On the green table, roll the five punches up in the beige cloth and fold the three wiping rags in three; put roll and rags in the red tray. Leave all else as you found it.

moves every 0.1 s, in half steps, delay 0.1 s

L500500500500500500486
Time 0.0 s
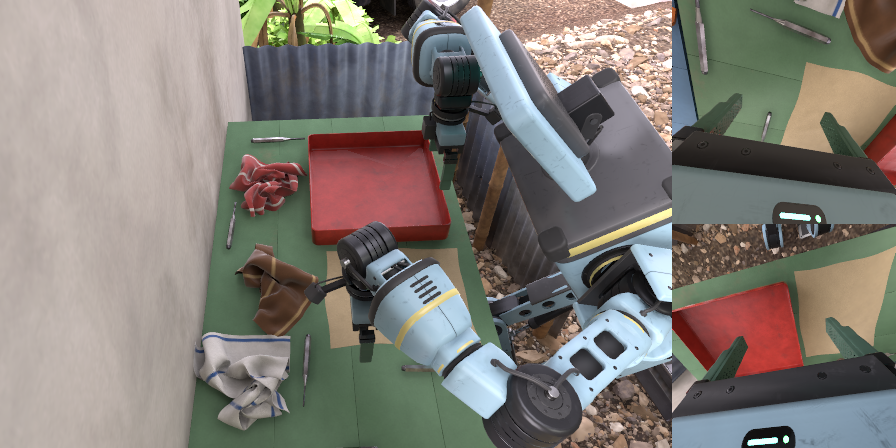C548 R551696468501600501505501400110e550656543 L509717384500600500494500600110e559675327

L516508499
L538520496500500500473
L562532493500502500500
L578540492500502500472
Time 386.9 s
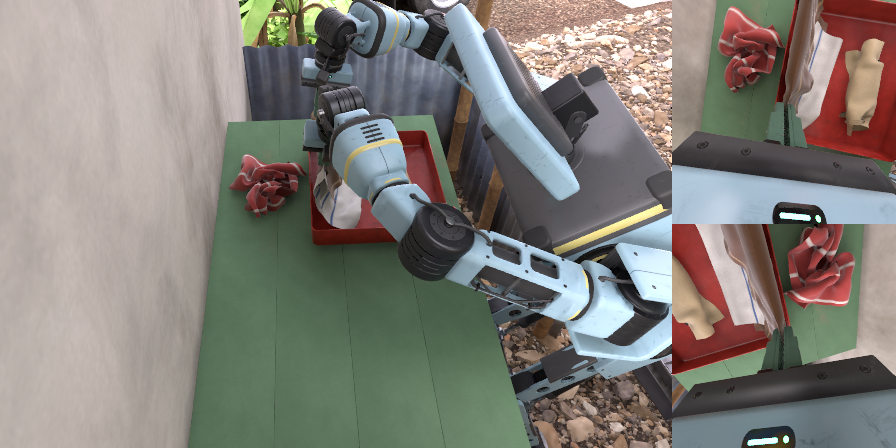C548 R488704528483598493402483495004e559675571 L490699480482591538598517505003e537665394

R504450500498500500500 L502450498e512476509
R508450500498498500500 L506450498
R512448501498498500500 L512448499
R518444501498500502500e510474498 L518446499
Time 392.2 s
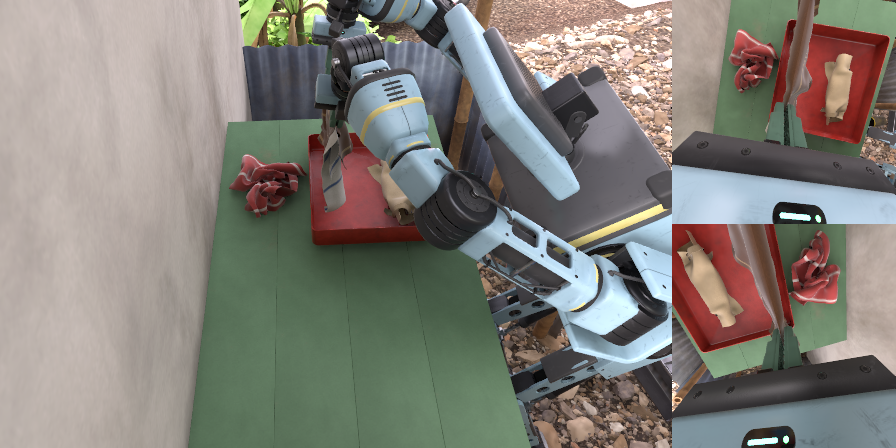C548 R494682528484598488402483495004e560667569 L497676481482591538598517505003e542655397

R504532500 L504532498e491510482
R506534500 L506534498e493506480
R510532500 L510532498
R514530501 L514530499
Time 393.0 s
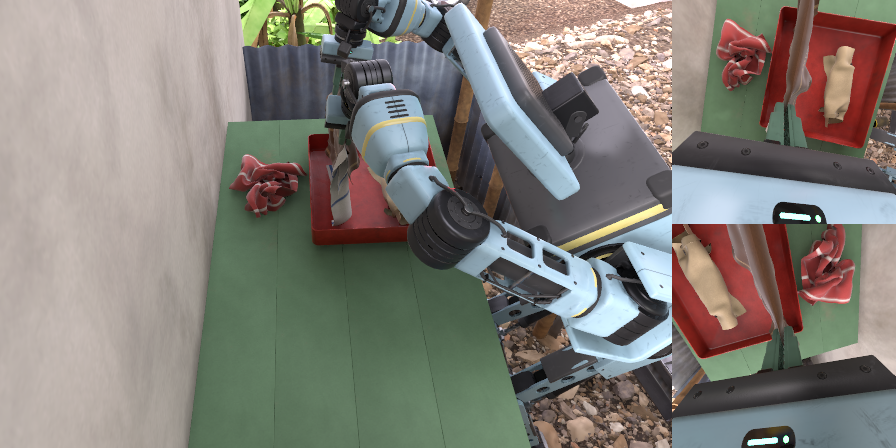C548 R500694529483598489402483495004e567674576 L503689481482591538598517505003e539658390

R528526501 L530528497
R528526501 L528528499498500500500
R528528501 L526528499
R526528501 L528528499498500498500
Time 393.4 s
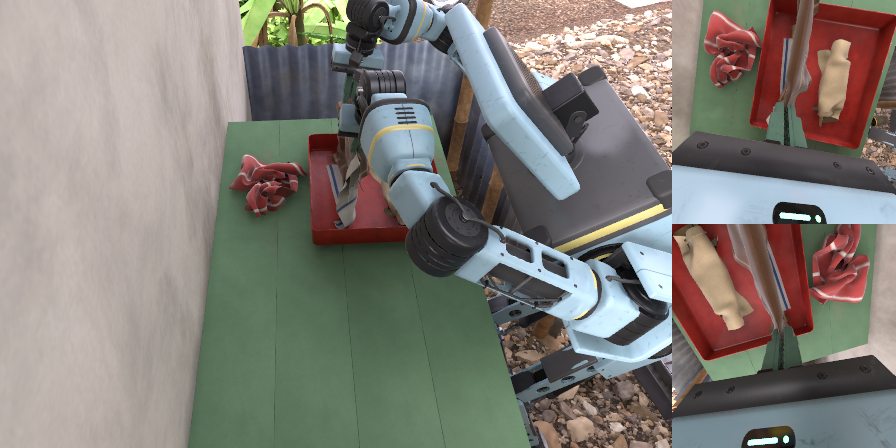C548 R507700529483598489402483495004e572678579 L509695481482591537598517505003e538659388

R526530501502500498500 L530530497e498500492
R528530501502500496500 L528530497498500498500
R528530501 L528530499498500496500
R526528503502500496500 L526528499498500496500
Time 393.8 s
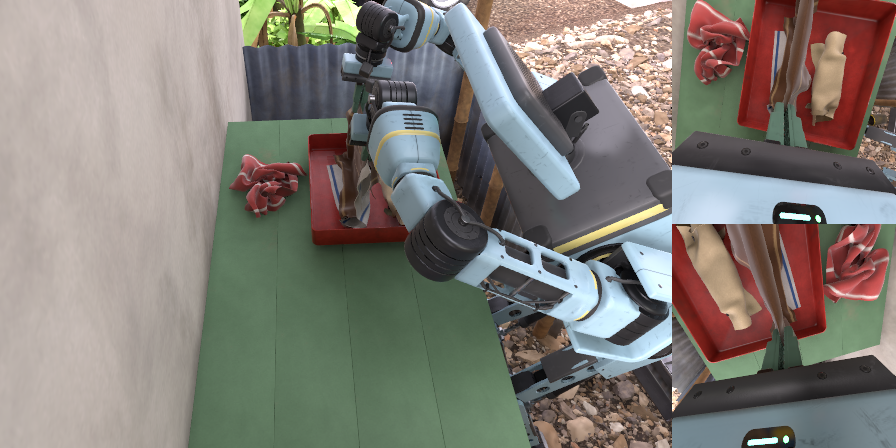C548 R513706529485598489401484494004e577681582 L515701482483592536599516505003e538660387

R522524503 L522524499
R518518501 L518520497498500498500
R510510500 L510512496
hold
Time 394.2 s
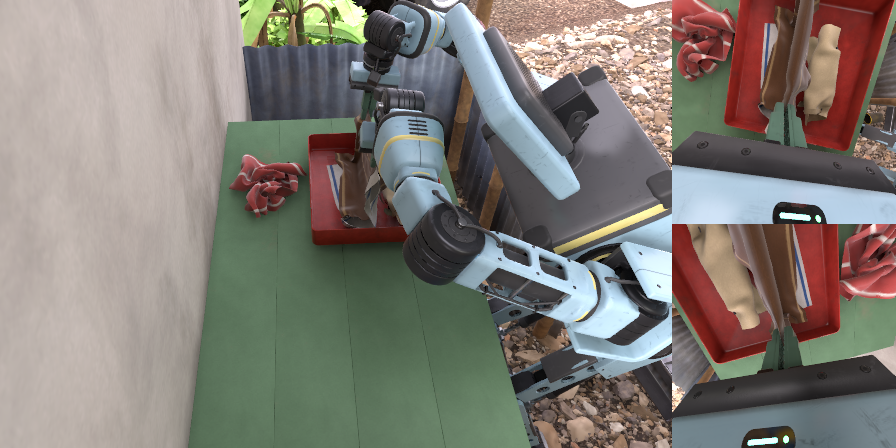C548 R517710530486599490401486494004e579682583 L520705482485592535599514505003e537661386

R500502500
hold
hold
hold
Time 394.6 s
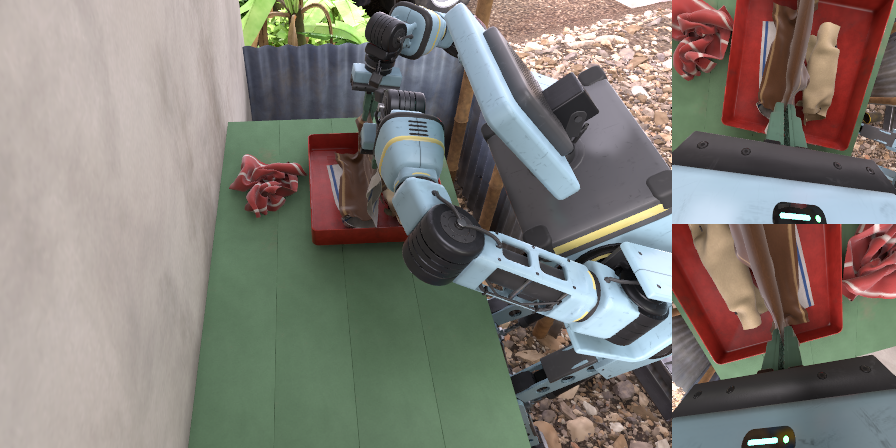C548 R517711530486599490401486494004e579682583 L520706482485592535599514505003e537661386

hold
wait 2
R498508502502502496500 L502510498500500496500
R500518502502502494500 L502518498500500494500
R500526500502500492500 L500524498500500492500
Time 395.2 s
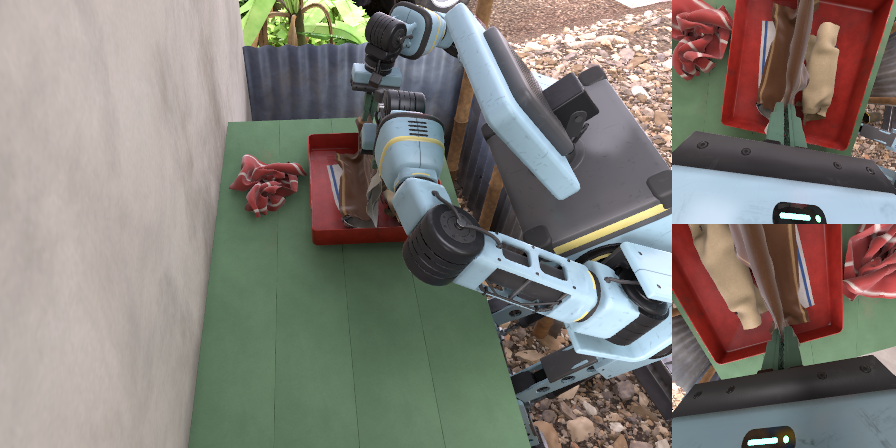C548 R517712530488599491401488495004e579683583 L520707482487593535599512505003e537663386

R500528500502500490500 L500528498502500490500
R500528500502500490500 L502530496502500490500
R500528500502500490500 L502528496502500490500
R498528500502500490500 L498528498503500488500e494518494
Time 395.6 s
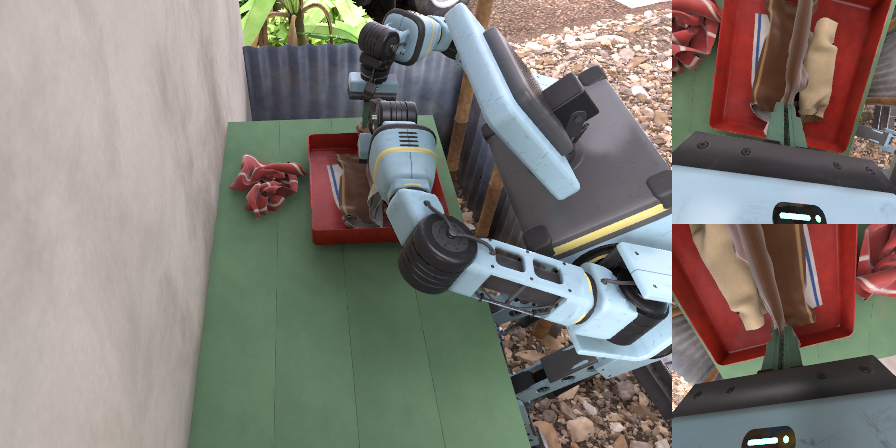C548 R518718530495600492400495495004e577683582 L520713482493593537600506506003e535668386

R496528500502500490500e486496493 L494528498503500488500e494520494
R492528502502500490500 L492528498505500488500
R488526501503500488500 L488528497504500490500
R486526499503500488500 L484528495504500490500
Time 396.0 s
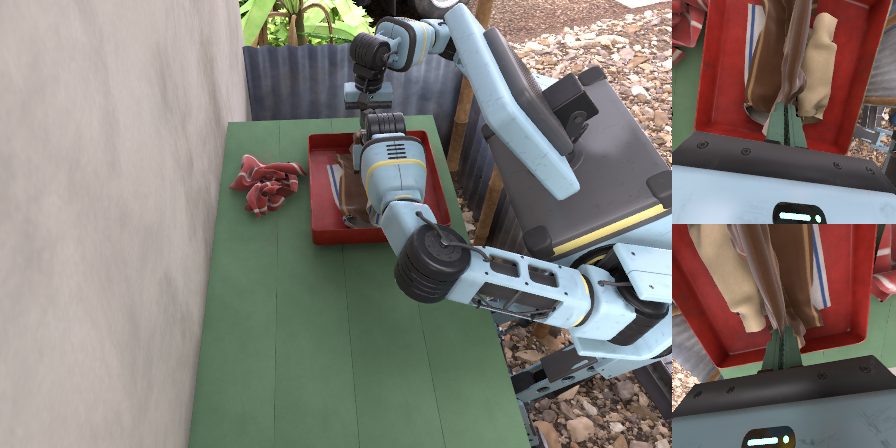C548 R517723530503600493400502494004e573683581 L519718482500592540600497506003e533673385

R484526499502500490500 L482528495505500488500
R484526499502500490500 L482526497507500488500
R484524501502500490500 L482526497506500490500
R484522499504500492500 L480524497504500492500
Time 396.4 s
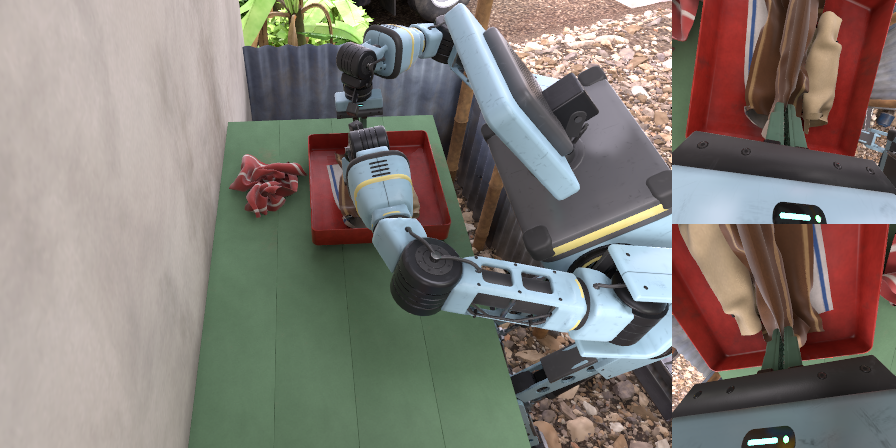C548 R514729530511599494401511494004e568684578 L515724482507590544599489505003e532680384

R482522499504500492500 L480524497504500492500
R480520499502500492500 L480522497506500492500
R480520499500500492500 L478522497506498492500
R480520499502500492500 L478522495504498492500
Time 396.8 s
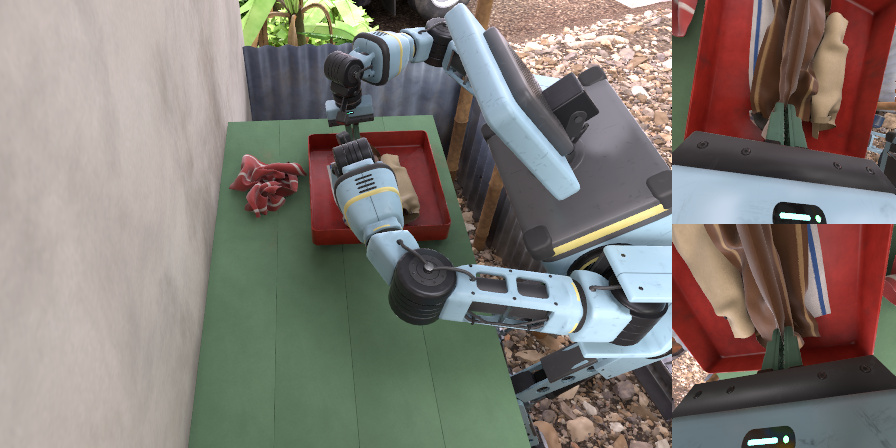C548 R510733529517598496402517495004e563684575 L511729482512587547599484505003e531686384

R480518499502500494500 L476520497504500492500
R478518499502500494500 L476518497504500492500
R478516501502500494500 L478518497504498494500
R476514499504498496500 L476520497502498496500
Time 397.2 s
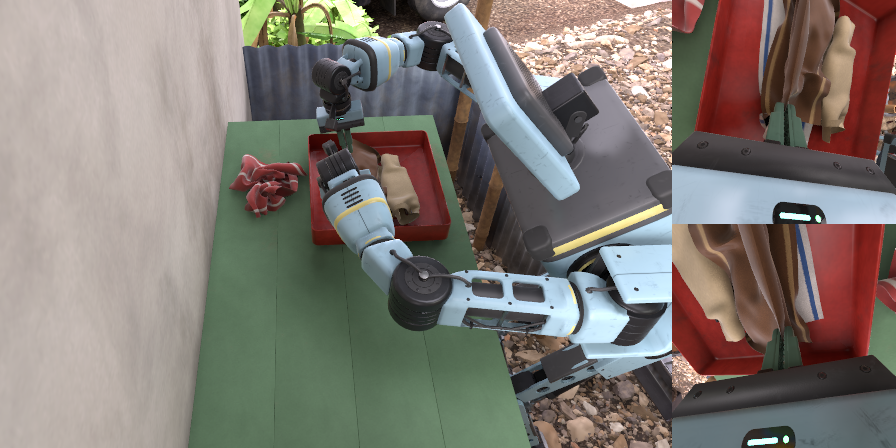C548 R505737529522598497403522495004e558685572 L506733481516585550597478505003e531691385

R476514499504498496500 L474518497502500496500e502510510
R476514501504500496500 L474518497502500496500
R478512501504500496500 L474516497502500496500
R480510499 L478516497
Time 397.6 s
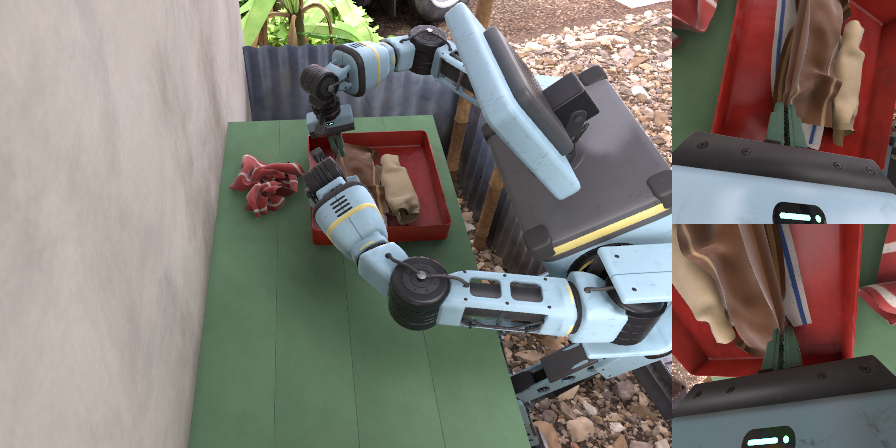C548 R500739529525597499403525495004e553685568 L500736481518583552597475505003e532694388

R482508499504498498500 L482512497500500498500
R490506500 L488508497
R498504500502500500500
R500502500
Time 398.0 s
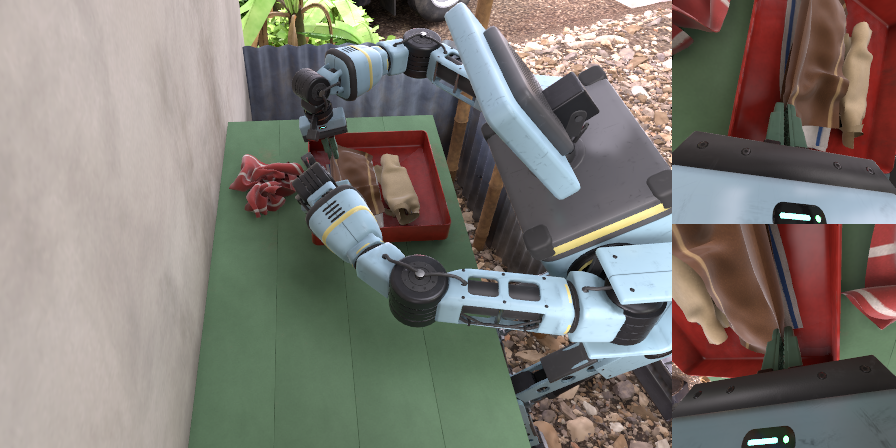C548 R497740529526597501404526494004e551686566 L497738481520583553596474505003e532695390

hold
hold
hold
R500502500500500500540 L500500498500500500540
R500502500500500500540 L500500498500500500540
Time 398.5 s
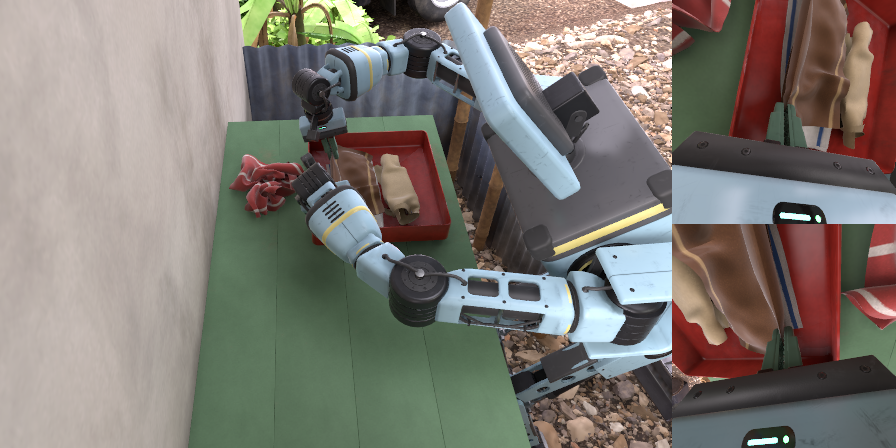C548 R498740529526597501403526495007e551686566 L497738481519583552597474505005e532695389

R498502500500500500540 L500502498500500500540
R498500498500500500540 L500502500500500500540
R500500498500500500540 L500502500500500500540
R500500500500500500531 L502500500500500500532
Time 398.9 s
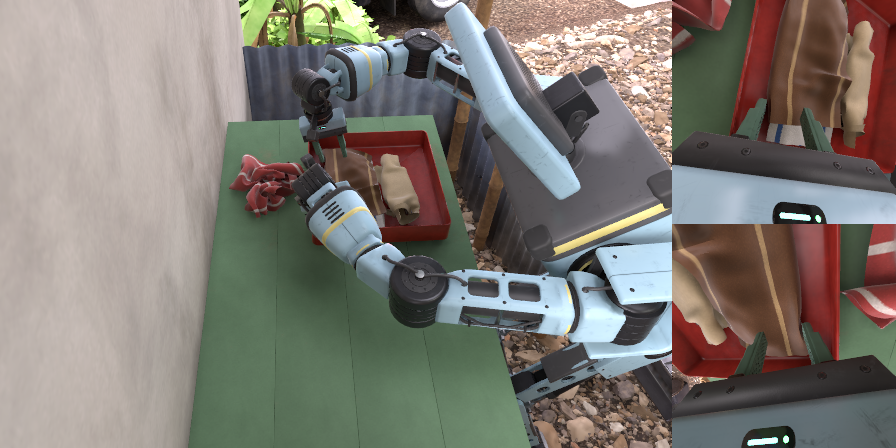C548 R497741529526597501403526495065e551686566 L497738480519583552597474505063e532695389

R500500500
hold
R498502500500500500522 L496502500500498498523
hold
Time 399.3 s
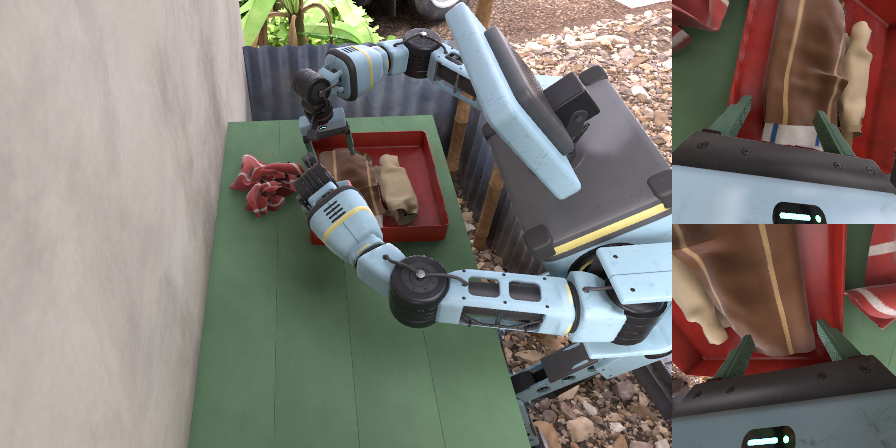C548 R498740529526597501403526495095e551686566 L498738481519583553597475505094e532695389

L496506498
hold
hold
L496502500
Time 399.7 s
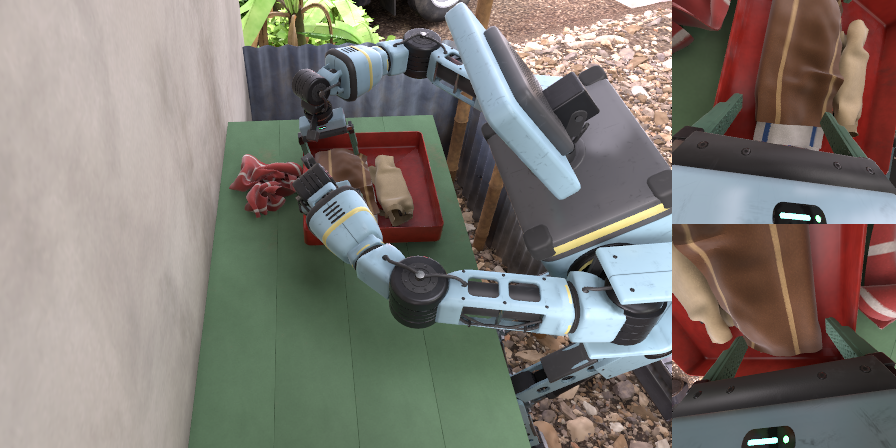C548 R497741529525597501403525495110e551686566 L497738481519583553596474505109e532695389

hold
R496496500 L496498498500500500500
R494490500 L494494496
R492482498e494484494 L492486492
R490476498 L490480490
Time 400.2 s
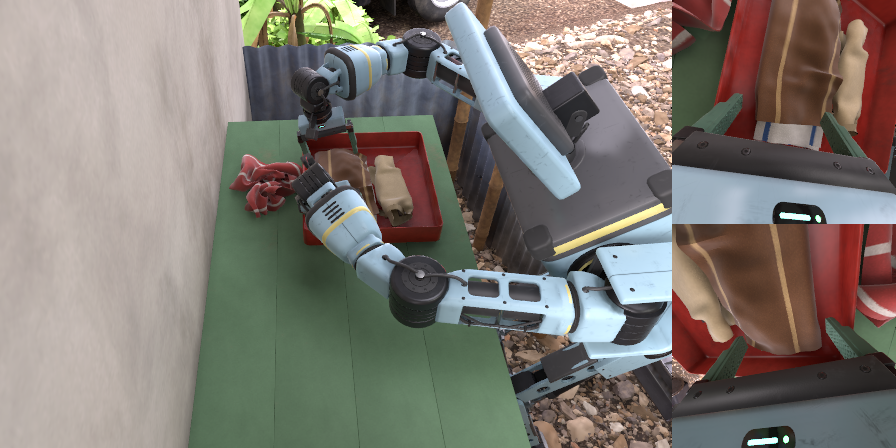C548 R497739529526597501403526495110e550684565 L497737480520583552596474505110e532695389

R488472499 L491474488
R488470499 L491472486
R486462501500500502500 L493466480498500502500
R484456503498500506500 L495458476498500506500e497468478
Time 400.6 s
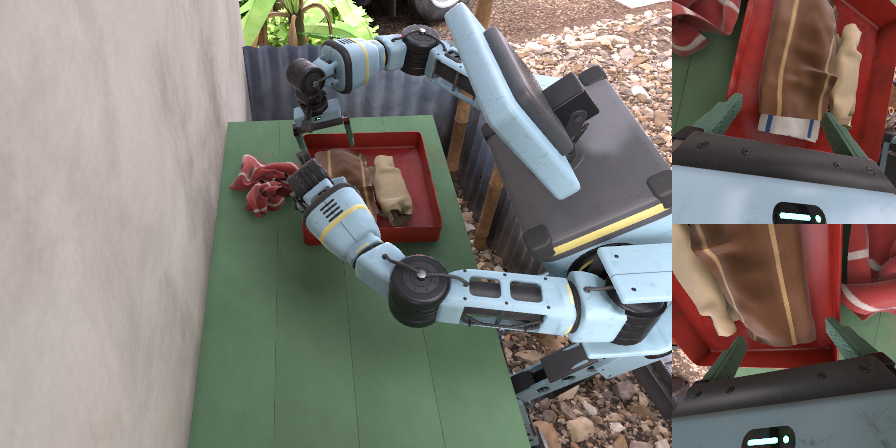C548 R493732529525597501403525495110e548681563 L495731476519583552597474505110e531692387

R482450505496500510500 L495448470498500510500e497460470
R480446505495500512500 L494444464495502512500e502460466
R480444507493500512500 L494444458493502512500e504456466
R484450509493500512500 L498450454491502512500e504460466
